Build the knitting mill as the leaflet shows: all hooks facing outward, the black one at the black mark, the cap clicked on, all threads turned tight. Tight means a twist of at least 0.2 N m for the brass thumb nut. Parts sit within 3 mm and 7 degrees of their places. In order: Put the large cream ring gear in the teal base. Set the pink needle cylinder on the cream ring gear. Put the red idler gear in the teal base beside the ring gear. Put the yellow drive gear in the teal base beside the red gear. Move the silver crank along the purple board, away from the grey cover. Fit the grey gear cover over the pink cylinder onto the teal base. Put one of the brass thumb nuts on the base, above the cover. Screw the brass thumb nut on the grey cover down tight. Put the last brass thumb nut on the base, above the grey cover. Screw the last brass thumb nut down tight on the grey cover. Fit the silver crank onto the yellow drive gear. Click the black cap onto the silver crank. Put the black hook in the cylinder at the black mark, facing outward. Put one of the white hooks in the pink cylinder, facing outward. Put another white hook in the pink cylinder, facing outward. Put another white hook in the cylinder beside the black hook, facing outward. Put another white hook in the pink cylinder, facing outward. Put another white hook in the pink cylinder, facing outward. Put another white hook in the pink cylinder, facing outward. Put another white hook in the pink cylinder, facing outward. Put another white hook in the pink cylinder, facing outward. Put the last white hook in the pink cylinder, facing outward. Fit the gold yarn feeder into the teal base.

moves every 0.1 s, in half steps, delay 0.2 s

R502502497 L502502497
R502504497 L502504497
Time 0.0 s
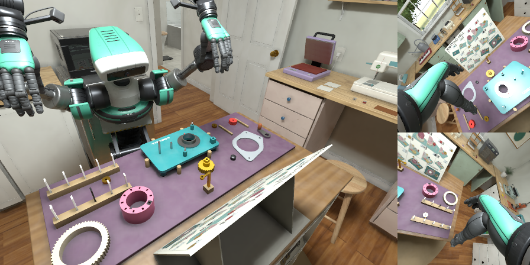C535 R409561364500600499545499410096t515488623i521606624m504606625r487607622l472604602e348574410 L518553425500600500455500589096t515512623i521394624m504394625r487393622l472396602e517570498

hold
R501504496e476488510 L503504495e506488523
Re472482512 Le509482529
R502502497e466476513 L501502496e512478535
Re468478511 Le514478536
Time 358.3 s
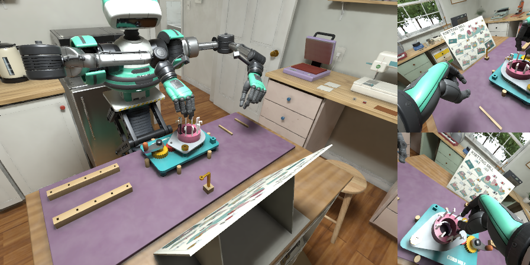C535 R497596410516598494564485424003t515534624i516560625m506543574r490540566l479539559e402550392 L556597439466589471476521595008t515470624i515437625m506456575r490460566l478461560e548564554

R426502417508480488500 L458514408511484488500
R426504417508480488500e359530536 L455514399512482486500e504458427
R425504415510482490500 L454514393513482485500e498448414
R425504415510482490500 L454514393515482486500e491450404
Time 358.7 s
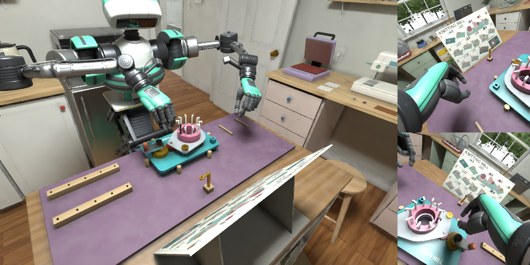C535 R482596394524597502572483433003t515534624i516560625m506543574r490540566l479539559e373558392 L548599424474593474469517593008t515470624i515437625m506456575r490460566l478461560e550560541

R425506415510482490500 L456516395515482486500e481454397
R428504414508482491500 L454516393513480487500e470458392
R426502413508482491500 L455514392513480487500e457462386
R425506415510480492500 L455518392516480487500e446470388
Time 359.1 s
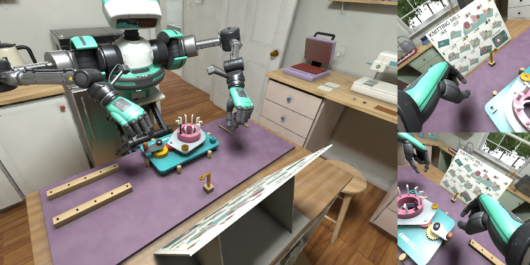C535 R466596378531595512579482441003t515534624i516560625m506543574r490540566l479539559e354564399 L539602403486597481459511591008t515470624i515437625m506456575r490460566l478461560e549552518

R427504416511482491500 L456516390516482487500e434480384
R434504423510482492500 L455514389516482487500e420486390
R442506433507486493500e478508519 L455516392515482489500e408498393
R455504445506488495500 L458512396512484489500e399508399
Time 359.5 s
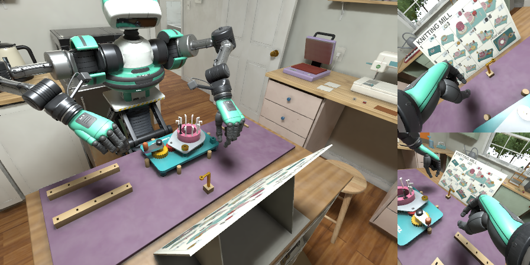C535 R451596362534591522584481450003t515534624i516560625m506543574r490540566l479539559e347566404 L530604383495599491449505586008t515470624i515437625m506456575r490460566l478461560e538549491

R466504457505490496500 L466514409511486491500
R479502471504494498500 L475520427507488493500
R490502483503496499500 L485524448505492496500e445522467
R497502493 L494524469e486512493
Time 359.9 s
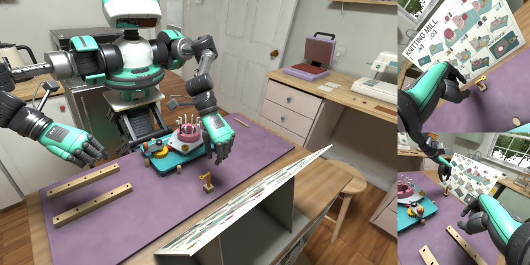C535 R442597353536589529587479456003t515534624i516560625m506543574r490540566l479539559e347567403 L522607365502600500440501580008t515470624i515437625m506456575r490460566l478461560e516555468

R502502497 L502518482
hold
hold
hold
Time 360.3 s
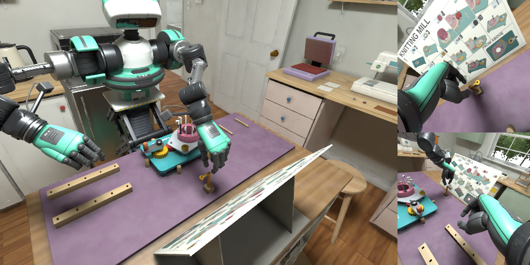C535 R441597352535589530588479457003t515534624i516560625m506543574r490540566l479539559e348567403 L520611362503600502438500579008t515470624i515437625m506456575r490460566l478461560e506562462

hold
hold
R501502496
R500504493
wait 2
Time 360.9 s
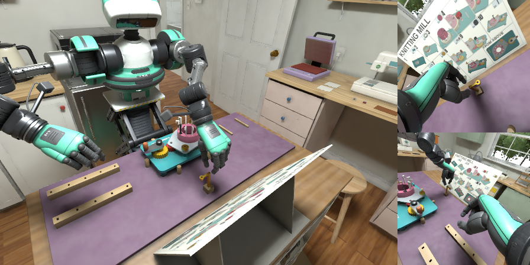C535 R441597352535589530588480457003t515534624i516560625m506543574r490540566l479539559e348567403 L520611362503600502438501579008t515470624i515437625m506456575r490460566l478461560e506562462

hold
R502502497
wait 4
L502502487
hold
hold
L503502485
hold
hold
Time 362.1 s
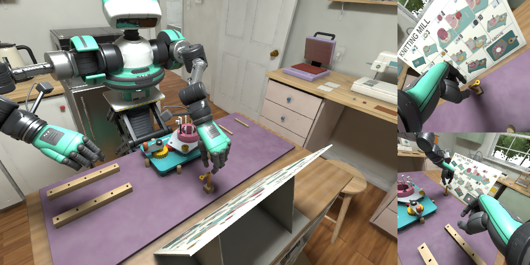C535 R441597352535589530588480457003t515534624i516560625m506543574r490540566l479539559e348567403 L520611362503600502438501579008t515470624i515437625m506456575r490460566l478461560e506562462

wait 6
L500508486501500498500
L499516484502502497500
L497524483
L500526483503502499500e517498507
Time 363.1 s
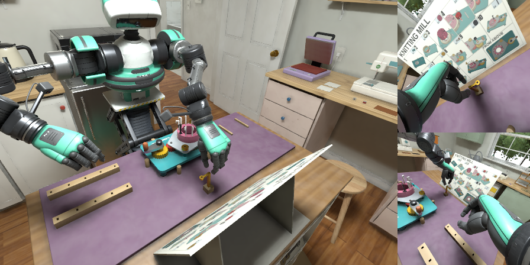C535 R441597352535589530588480457003t515534624i516560625m506543574r490540566l479539559e348567403 L520611362503600502438501579008t515470624i515437625m506456575r490460566l478461560e506563462

L501522484503502499500e520498509
L503514485e525492510
hold
hold
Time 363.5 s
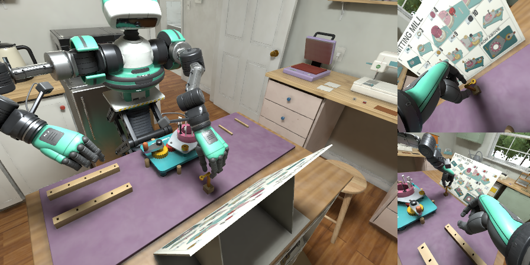C535 R441597352535589530588480457003t515534624i516560625m506543574r490540566l479539559e348567403 L519615361505600504439500579008t515470624i515437625m506456575r490460566l478461560e504566461

hold
Lt500495500i500504500
hold
Lt500495500i501505500
Lt500495500i501505500
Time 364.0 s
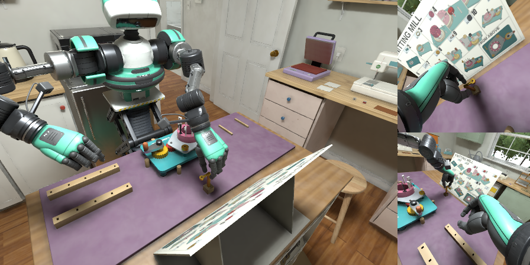C535 R441597352535589530588480457003t515534624i516560625m506543574r490540566l479539559e348567403 L519616361505600504439500580007t515469624i515438625m506456575r490460566l478461560e504567461

Lt500496500i501505500
Lt500496500i500505500
Lt500497499i500503499m500500499
Lt501493497i501507497m500500497r500500498l501500498
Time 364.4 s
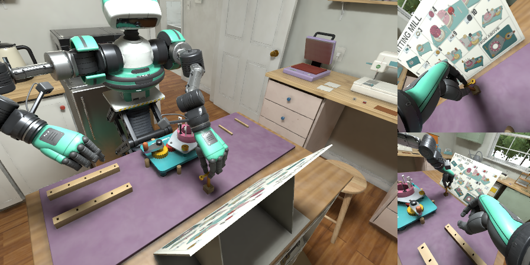C535 R441597352535589530588480457003t515534624i516560625m506543574r490540566l479539559e348567403 L519616361505600504439500580000t515464625i516443626m506456575r490460566l478461560e504567461

L503504485t501488495i502511495r500500497
Lt501489496m500500497l501500497
Lt501489496i502511496m500500497r500500497
Lm500500497r500500497l500500498
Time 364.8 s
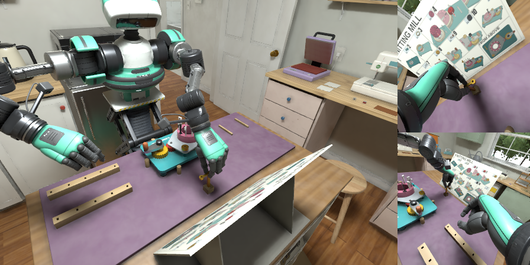C535 R441597352535589530588480457003t515534624i516560625m506543574r490540566l479539559e348567403 L519616361505600504439500580000t515463624i516444625m506456572r490460564l479461558e504567461

Lm500500497l500500498
Lm500500497r500500497l500500498
hold
L503500485t501489497m500500497r500499497l500499498
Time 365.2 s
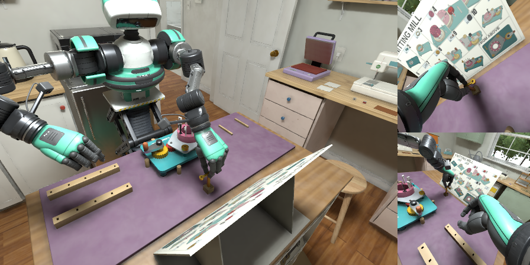C535 R441597352535589530588480457003t515534624i516560625m506543574r490540566l479539559e348567403 L519616361505600504439500580000t515462624i516444625m506456568r490460561l479460555e504567461

L503490485
L502478487
L503462495500504500500m500500497r500499498l500499498e549468521
L505454506502514501500e571468534
L510460531501534503500e617474563
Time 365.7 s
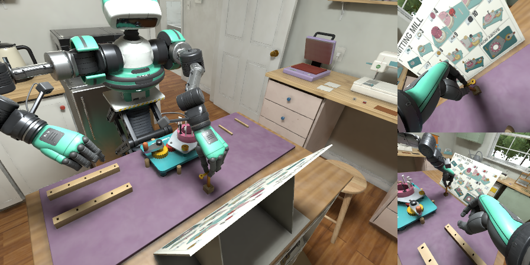C535 R441597352535589530588480457003t515534624i516560625m506543574r490540566l479539559e348567403 L519614361505600504439500580000t515462624i516444625m506456565r490459558l479459553e504566461

L513474560501554503500m500499499r499499499l500499499
L515484581501566503500
L513486587501572506500
L513488587501574506500
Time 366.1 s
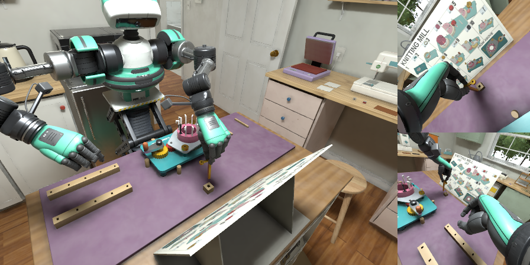C535 R441597351535589530588479457003t515534624i516560625m506543574r490540566l479539559e348567403 L520606368506600502457500590000t515462624i516444625m506456563r490458556l478458551e521564470

L512488586503576507500
L513488584503576507500e560508592
L514486585503576507500e547506583
L516488586504574505500
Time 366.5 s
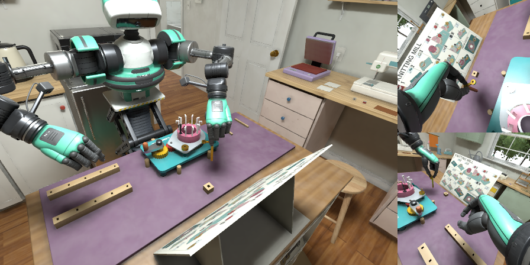C535 R441597352535589530588480457003t515534624i516560625m506543574r490540566l479539559e348567403 L522602386505600499506500600000t515462624i516444625m507455563r490458556l478458551e539567489

L514486582504574505500
L512490574504566505500
L511492561504556505500
L508504544504542505500
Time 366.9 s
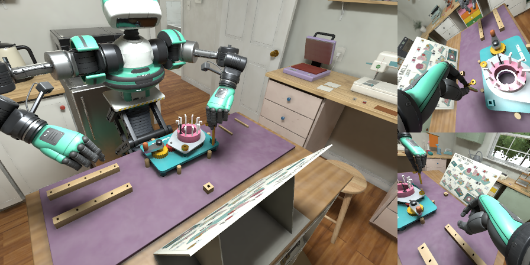C535 R441597352535589530588480457003t515534624i516560625m506543574r490540566l479539559e348567403 L524599404502600499554500584000t515462624i516444625m507455563r490458556l478458551e546570500

L507512529503530502500
L505520513503516502500
L503520502
L502516497
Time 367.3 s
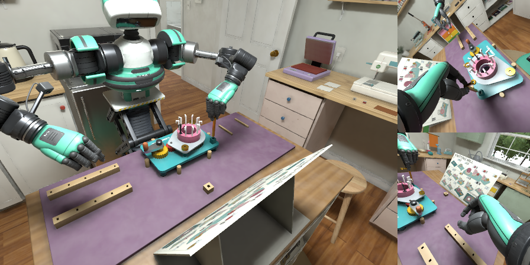C535 R441597352535589530588480457003t515534624i516560625m506543574r490540566l479539559e348567403 L525598414500600499577500564000t515462624i516444625m507455563r490458556l478458551e547572504

L503510495
hold
hold
hold
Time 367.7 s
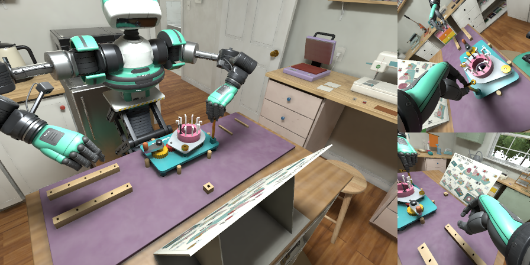C535 R441597352535589530588480457003t515534624i516560625m506543574r490540566l479539559e348567403 L525601415500600500579500562000t515462624i516444625m507455563r490458556l478458551e547573504

hold
hold
hold
hold
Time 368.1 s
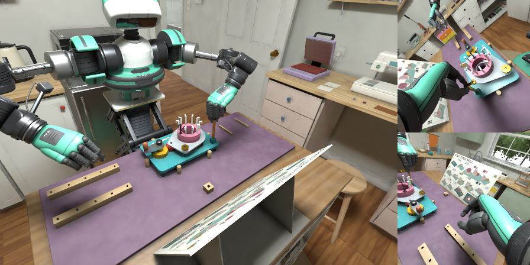C535 R441597352535589530588480457003t515534624i516560625m506543574r490540566l479539559e348567403 L525601415500600500579500562000t515462624i516444625m507455563r490458556l478458551e547573504

hold
hold
Lt503489496r500499500
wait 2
L505500496500498500500
L506500495499494502500
L506500495499492502500
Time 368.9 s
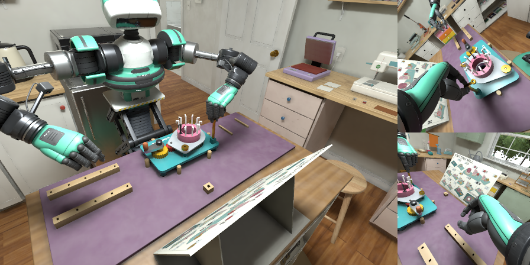C535 R441597352535589530588480457003t515534624i516560625m506543574r490540566l479539559e348567403 L525601415500600500579500562000t516462624i516444625m507455563r490457556l478458551e547573504

L505502496501492503500
L505504496502494501500e510488528
L503506495
L503506495
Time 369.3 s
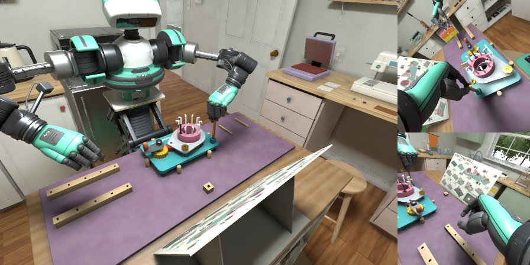C535 R441597352535589530588480457003t515534624i516560625m506543574r490540566l479539559e348567403 L526601415499600500576501565000t516462624i516444625m507455563r490457556l478458551e548573505

L502506497
L502510497
L503512495
L505512496
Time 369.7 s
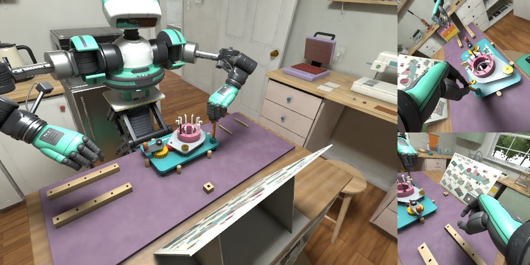C535 R441597352535589530588480457003t515534624i516560625m506543574r490540566l479539559e348567403 L526602415499600500575501566000t516462624i516444625m507455563r490457556l478458551e548573506

L505510496500500500500
hold
hold
L505506496
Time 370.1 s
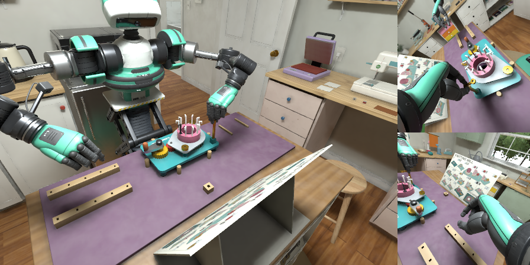C535 R441597352535589530588479457003t515534624i516560625m506543574r490540566l479539559e348567403 L526602415499600500575501566000t516462624i516444625m507455563r490457556l478458551e548573506

L505502496
L505498496t501490497
L505494496
hold
hold
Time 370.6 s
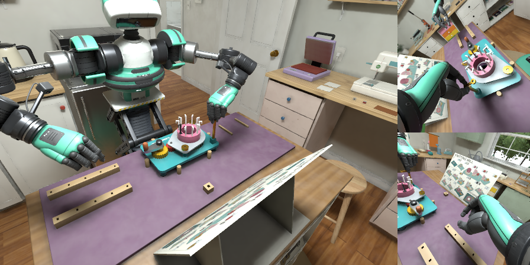C535 R441597352535589530588480457003t515534624i516560625m506543574r490540566l479539559e348567403 L526602415499600500575501567000t516462624i516444625m507455563r490457556l478458551e548573506

hold
hold
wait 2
L503502495499504502500
L503502495498506503500
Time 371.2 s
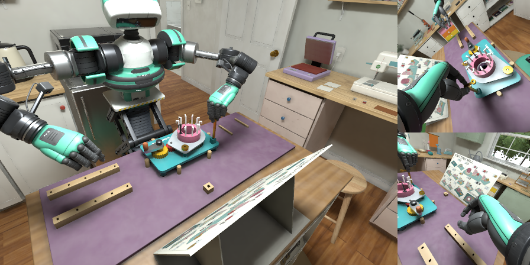C535 R441597352535589530588480457003t515534624i516560625m506543574r490540566l479539559e348567403 L526601415499600500575501567000t515462624i516444625m507455563r490457556l478458551e548573506

L503504495
L502506497502502501500
L501508496
hold
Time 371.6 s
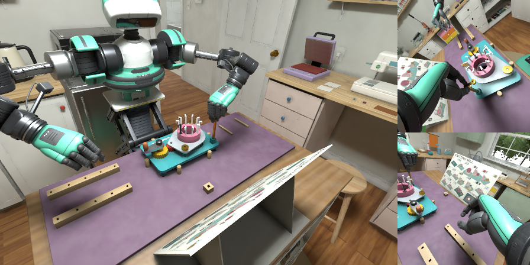C535 R441597352535589530588480457003t515534624i516560625m506543574r490540566l479539559e348567403 L526601415497600499576503564000t515462624i516444625m507455563r490457556l478458551e548573506

L503510495
L503512495
hold
hold
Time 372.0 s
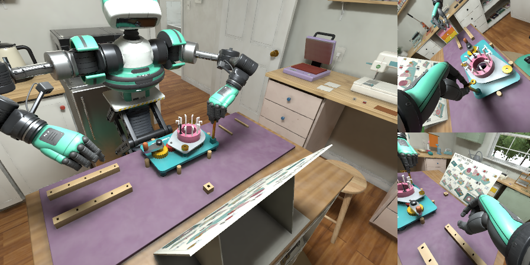C535 R441597352535589530588480457003t515534624i516560625m506543574r490540566l479539559e348567403 L526602415498600500577502564000t515462624i516444625m507455563r490457556l478458551e547574505

L503502495
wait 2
L502498497
L502494497
L503490495
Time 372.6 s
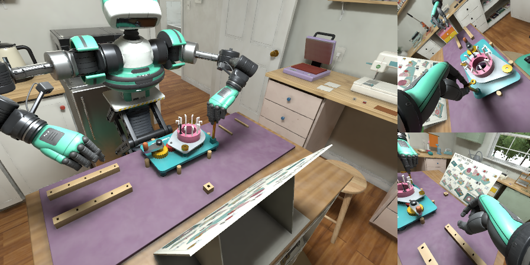C535 R441597352535589530588480457003t515534624i516560625m506543574r490540566l479539559e348567403 L526603415497600500577502564000t515462624i516444625m507455563r490457556l478458551e547574505

L505492496
L503494495
hold
L502502497
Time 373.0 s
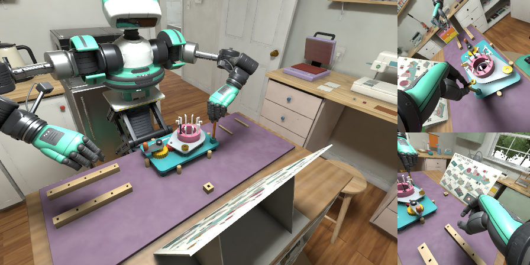C535 R441597352535589530588480457003t515534624i516560625m506543574r490540566l479539559e348567403 L526601415498600500577502564000t515462624i516444625m507455563r490457556l478458551e547573505

hold
hold
L503502495
hold
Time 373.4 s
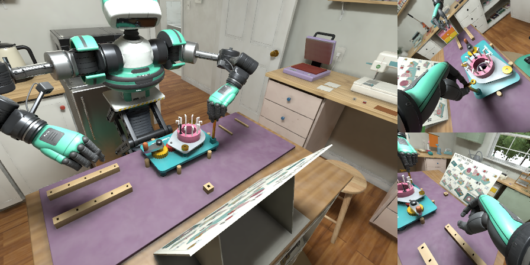C535 R441597352535589530588480457003t515534624i516560625m506543574r490540566l479539559e348567403 L526601415498600500577502564000t515462624i516444625m507455563r490457556l478458551e547573505

hold
hold
hold
hold
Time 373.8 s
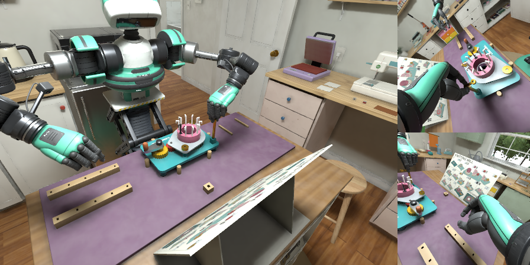C535 R441597352535589530588480457003t515534624i516560625m506543574r490540566l479539559e348567403 L526601415497600500577502564000t515462624i516444625m507455563r490457556l478458551e547573505

hold
L502502497499502502500
L502504497
L503506495
L503506495
L503506495
L503510495
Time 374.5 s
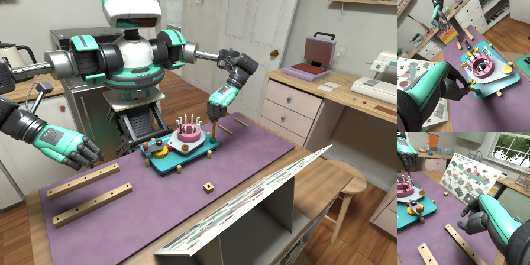C535 R441597352535589530588480457003t515534624i516560625m506543574r490540566l479539559e348567403 L526601415497600499577503564000t515462624i516444625m507455563r490457556l478458551e547574505

L505512496
hold
L503504495
hold
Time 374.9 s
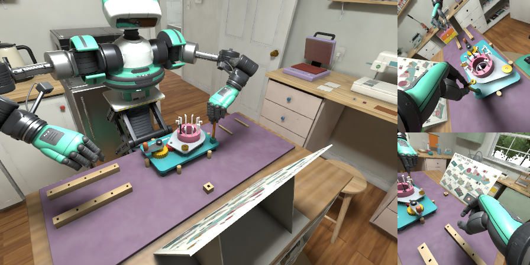C535 R441597352535589530588480457003t515534624i516560625m506543574r490540566l479539559e348567403 L526603415497600499577503564000t515462624i516444625m507455563r490457556l478458551e547574505

hold
hold
L502508497
L502514497
